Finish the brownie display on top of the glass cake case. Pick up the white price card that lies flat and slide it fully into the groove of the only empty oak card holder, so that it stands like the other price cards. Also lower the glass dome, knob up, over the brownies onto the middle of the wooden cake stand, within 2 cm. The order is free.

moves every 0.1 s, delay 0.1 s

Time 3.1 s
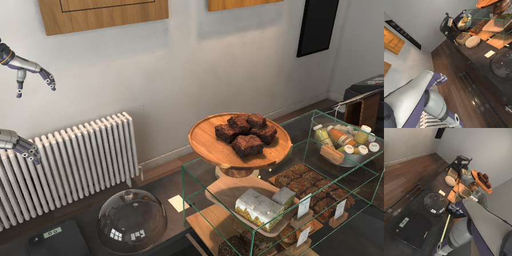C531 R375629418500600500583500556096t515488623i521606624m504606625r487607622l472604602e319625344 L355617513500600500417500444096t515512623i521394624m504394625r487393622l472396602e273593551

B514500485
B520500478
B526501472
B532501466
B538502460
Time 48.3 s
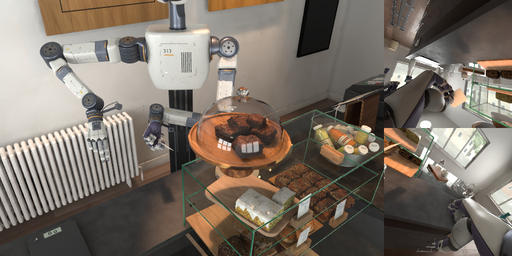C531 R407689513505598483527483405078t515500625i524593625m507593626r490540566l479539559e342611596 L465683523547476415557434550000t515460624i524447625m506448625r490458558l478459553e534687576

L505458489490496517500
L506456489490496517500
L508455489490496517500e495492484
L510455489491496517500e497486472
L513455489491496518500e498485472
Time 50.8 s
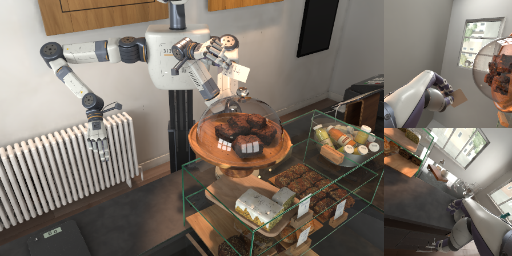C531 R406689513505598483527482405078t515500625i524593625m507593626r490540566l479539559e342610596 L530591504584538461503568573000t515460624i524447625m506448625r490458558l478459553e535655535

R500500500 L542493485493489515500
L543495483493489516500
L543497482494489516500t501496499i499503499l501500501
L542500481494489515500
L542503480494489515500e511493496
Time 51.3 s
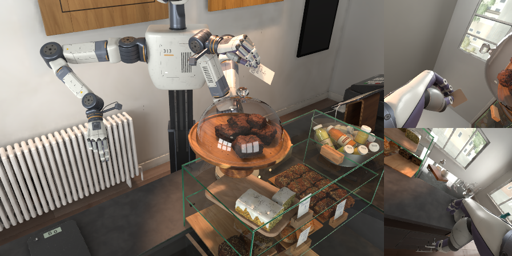C531 R406689513505598483527482405078t515500625i524593625m507593626r490540566l479539559e342611596 L549588497578555470472573563000t515460624i524447625m506448625r490458558l478459553e537652533

L542506480494489515500e511493496
L541508480494489515500e509494497
L541511480493488515500e507494497
L539513480493488515500e507494497
L538516481493488515500
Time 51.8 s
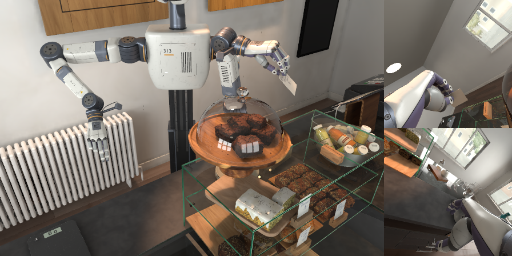C531 R406689513505598483527482405078t515500625i524593625m507593626r490540566l479539559e342610596 L572592486564574479439565545000t515460624i523447625m506448625r490458558l479459553e542649531

L536516482493488515500
L535518482493488514500
L532519483494488514500
L531520485494487514500
L529520486493486513500
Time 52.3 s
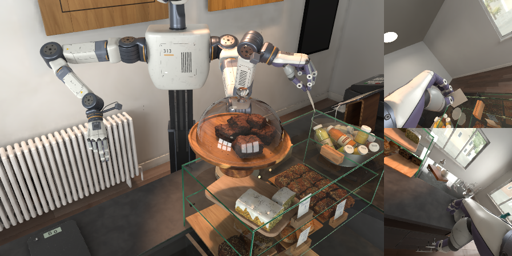C531 R406689513505598483527482405078t515500625i524593625m507593626r490540566l479539559e342610596 L589600477548585481418552525000t515460624i523447625m506448625r490458558l479459553e544645529

L527520488493486512500
L524521489493485512500
L522520490493485511500
L520519491493485511500
L518518492494484510500
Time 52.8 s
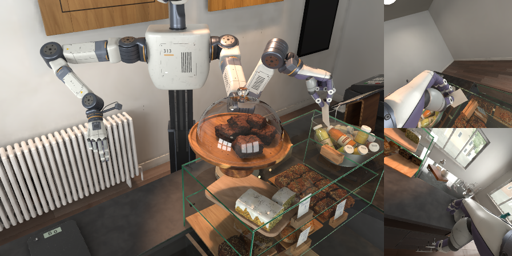C531 R406689513505598483527482405078t515500625i524593625m507593626r490540566l479539559e342610596 L603612470531593480405531494000t515460624i523447625m506448625r490458558l479459553e546640527

L515516494494483509500
L513514495494483508500m500501500
L512513496494482508500
L509510497496486506500
L505505499498493502500
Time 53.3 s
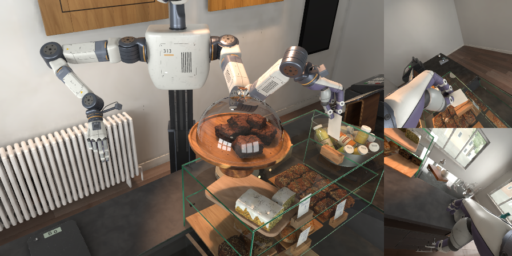C531 R406689513505598483527482405078t515500625i524593625m507593626r490540566l479539559e342610596 L610621467522595478408513463000t515460624i523447625m506447625r490458558l479459553e548633525

Lt501495499m500503499
L499499501500500500500
L499499500
hold
Lt501494498i500499500m499501499
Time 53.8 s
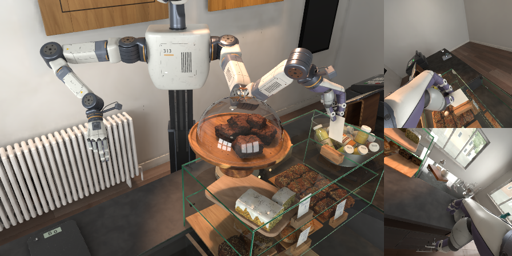C531 R406689513505598483527483405078t515500625i524593625m507593626r490540566l479539559e342610596 L612622467521595478410510457000t515460624i523447625m507447626r490458558l479459553e549631524

Lt501493498
Li500499500
Lt501493498m499503499
Lt500493497i499502499
hold
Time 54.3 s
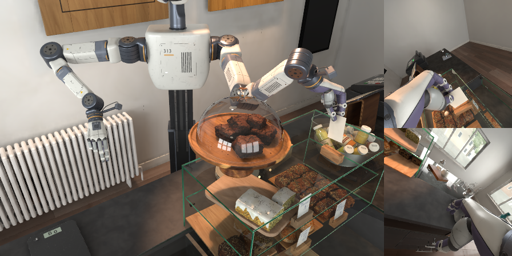C531 R406689513505598483527483405078t515500625i524593625m507593626r490540566l479539559e342610596 L612622467521595478410510457000t516458624i524444626m506446626r490458558l479459553e549631524

hold
hold
hold
hold
L501507501502501498500
L502513502503502497500
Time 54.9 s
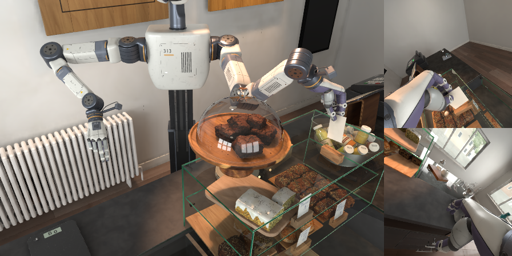C531 R406689513505598483527483405078t515500625i524593625m507593626r490540566l479539559e342610596 L612622467521595478410510457000t515458623i523444626m505447626r490458558l479459553e549631524

L502517503504503496500
L502516503503503497500
L502513502502502498500
L502507501
L502505501
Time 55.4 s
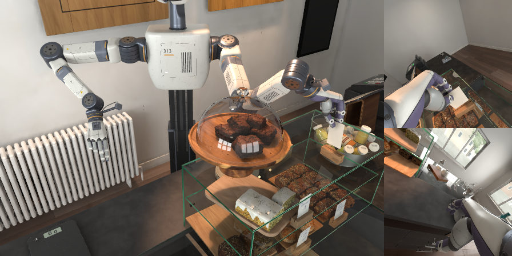C531 R406689513505598483527483405078t515500625i524593625m507593626r490540566l479539559e342610596 L613629468525595482409517462000t515458623i523444626m505447626r490458558l479459553e549638527

L502503501
L501502501
hold
hold
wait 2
L498500499501501499500
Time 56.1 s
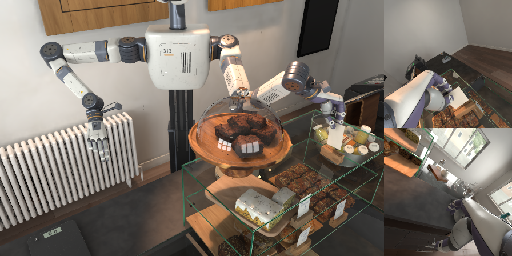C531 R406689513505598483527483405078t515500625i524593625m507593626r490540566l479539559e342610596 L613631468525595482409517462000t515458623i523444626m505447626r490458558l479459553e549640527

L497501498
L497501498
L497501498500500499500
hold
L499502500501500499500
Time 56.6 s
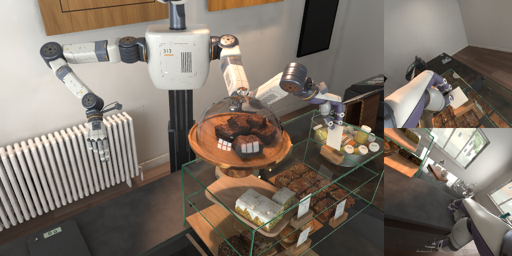C531 R406689513505598483527483405078t515500625i524593625m507593626r490540566l479539559e342610596 L612631468527595482409519463000t515458623i523444626m505447626r490458558l479459553e549640527

hold
L501502500
L501502500
L501503501
L501502501
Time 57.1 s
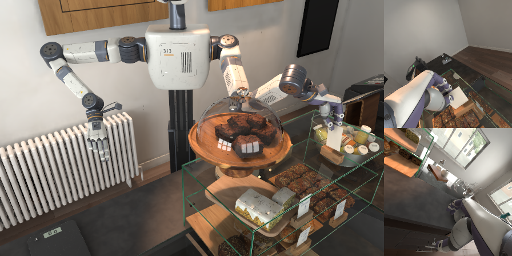C531 R406689513505598483527483405078t515500625i524593625m507593626r490540566l479539559e342610596 L612632468527595483409520463000t515458623i523444626m505447626r490458558l479459553e549641528

L501502500
L501502500
L501502501
L501502501
hold
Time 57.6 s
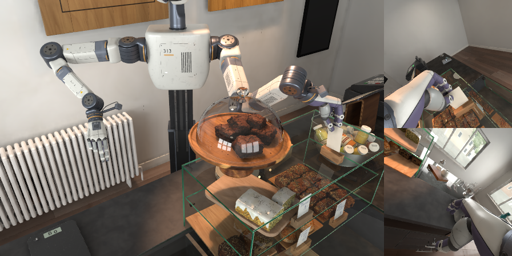C531 R406689513505598483527483405078t515500625i524593625m507593626r490540566l479539559e342610596 L613633468527595483409520463000t515458623i523444626m505447626r490458558l479459553e549641528

L501502500
L501502500
L501502500
L501502501
hold
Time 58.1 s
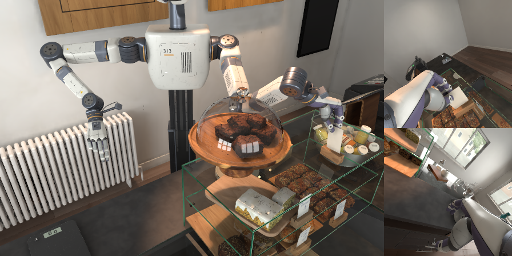C531 R406689513505598483527483405078t515500625i524593625m507593626r490540566l479539559e342610596 L613634468527595483409519463000t515458623i523444626m505447626r490458558l479459553e549642528

L501502501
hold
hold
hold
L500500498501500501500
L500501497503500501500
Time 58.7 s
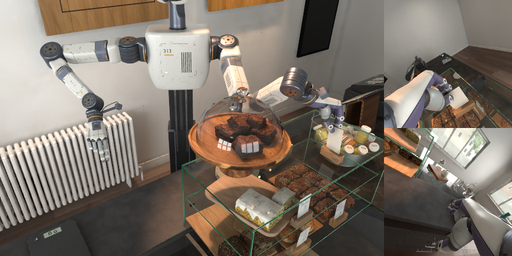C531 R406689513505598483527483405078t515500625i524593625m507593626r490540566l479539559e342610596 L614634468527595483409519463000t515458623i523444626m505447626r490458558l479459553e549643529

L501502497503500502500
L501502497503500502500
L501502497503500502500
L501503497504500502500
L501504498
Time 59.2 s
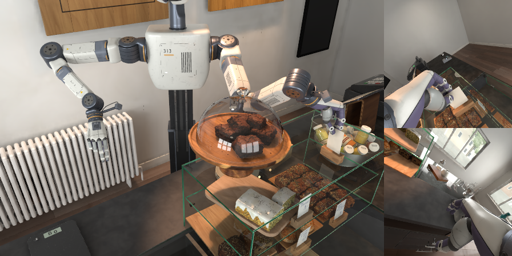C531 R406689513505598483527483405078t515500625i524593625m507593626r490540566l479539559e342610596 L614635467525596488409519464000t515458623i523444626m505447626r490458558l479459553e550640527

L500504498502500501500
L500504498
L501503499
L501503500501500500500
hold
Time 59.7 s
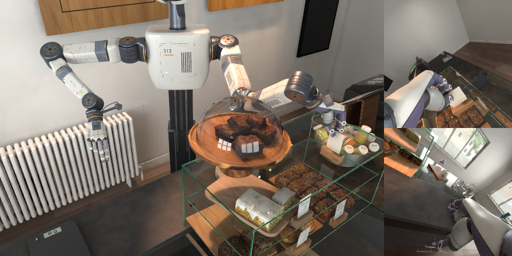C531 R406689513505598483527483405078t515500625i524593625m507593626r490540566l479539559e342610596 L614637466523597491408518464000t515458623i523444626m505447626r490458558l479459553e551638527

L500502499
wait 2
Lt500497499i500501499m500502499
Lt501500500i500501500m500501500
Lt500502500i500498500m500498500
Lt500504500i500496500m500496500
Lt499512500i500489499m500487499r500500502l500501501
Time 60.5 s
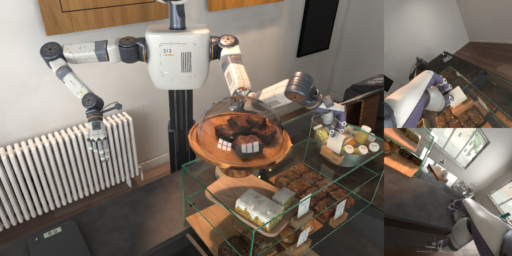C531 R406689514505598483527482405078t515500625i524593625m507593626r490540566l479539559e342610596 L614637466523597492408519465000t516459623i523443626m505446626r490458558l479459553e551638527

Lt499513501i500491500r500501504l500502503
Lt500510501i500494500m501492500r500501505
Li500499500m501498500r500501505l501502503
Lr500501503l501501502
Lr500500502
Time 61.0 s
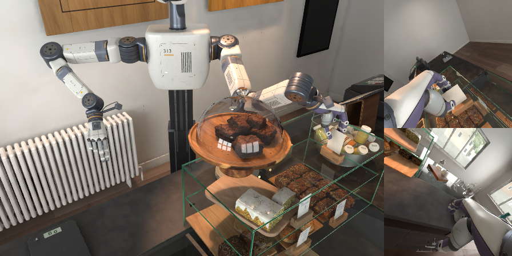C531 R406689513505598483527482405078t515500625i524593625m507593626r490540566l479539559e342610596 L614638466523597492408519465022t515472624i523434625m506434625r490460565l479462558e551638527

L499498500l500500501
L498493501r500500501
L497487501l500499501
L496480502
L495475504
L495471508
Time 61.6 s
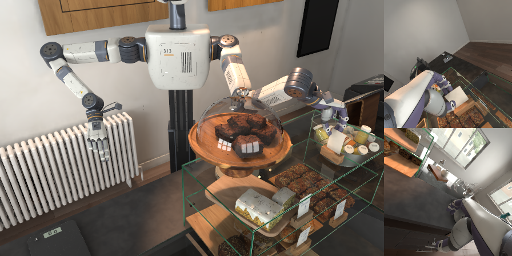C531 R406689513505598483527483405078t515500625i524593625m507593626r490540566l479539559e342610596 L613634467523597492408519465023t515472624i523434625m506434625r490460566l479461559e550636526

L498471515
L502470524
L506472531
L507472533
L507472533
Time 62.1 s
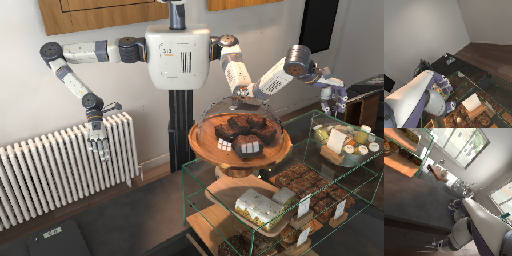C531 R406689513505598483527483405078t515500625i524593625m507593626r490540566l479539559e342610596 L613618476523597492408519465023t515472624i523434625m506434625r490460566l479461559e552633525

L506472533
L505478526
L503489513
hold
hold
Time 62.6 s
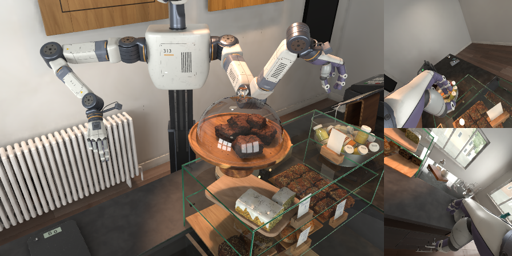C531 R406689514505598483527482405078t515500625i524593625m507593626r490540566l479539559e342610596 L615607490523597492408519465023t515472624i523434625m506434625r490460566l479461559e555632526

hold
L500500500
hold
hold
hold
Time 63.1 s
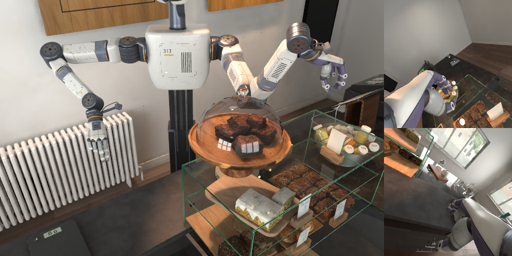C531 R406689513505598483527483405078t515500625i524593625m507593626r490540566l479539559e342610596 L615607489523597492408519465023t515472624i523434625m506434625r490460566l479461559e555631526

hold
hold
hold
hold
hold
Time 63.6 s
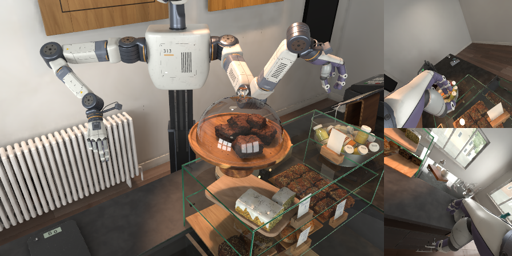C531 R406689513505598483527483405078t515500625i524593625m507593626r490540566l479539559e342610596 L615607489523597492408519465023t515472624i523434625m506434625r490460566l479461559e555632526

hold
hold
hold
hold
hold
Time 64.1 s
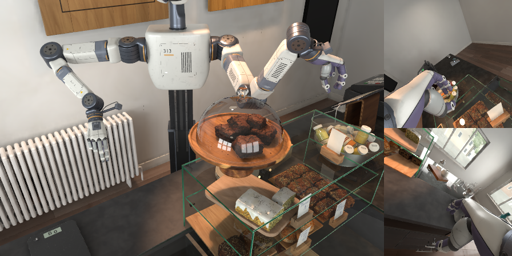C531 R406689513505598483527483405078t515500625i524593625m507593626r490540566l479539559e342610596 L615607489523597492408519465023t515472624i523434625m506434625r490460566l479461559e555632526

done
